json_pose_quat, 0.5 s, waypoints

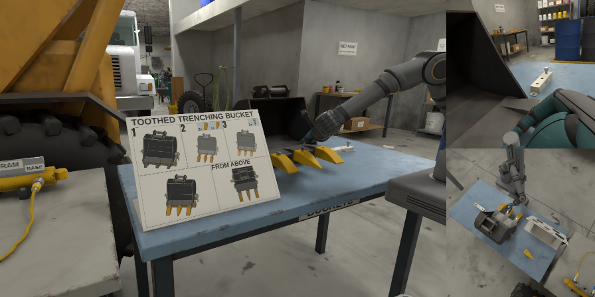R 436 313 125, 77 13 -62, 17 -99 0, 6, tips 14 26 104, 14 50 106, 5 38 53. Base. Camera -302 1037 378, 86 -43 -27, -45 -89 0
{"arm": {"position": [0.436, 0.313, 0.125], "rotation": [0.036, -0.896, -0.078, -0.435], "gripper": 0.006, "thumb": [0.014, 0.026, 0.104], "index": [0.014, 0.050, 0.106], "middle": [0.005, 0.038, 0.053]}, "base": [0.000, 0.000, 0.000]}

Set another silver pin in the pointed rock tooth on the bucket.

{"arm": {"position": [0.436, 0.314, 0.122], "gripper": 0.000, "thumb": [0.013, 0.041, 0.099], "index": [0.016, 0.033, 0.099], "middle": [0.005, 0.038, 0.052]}}
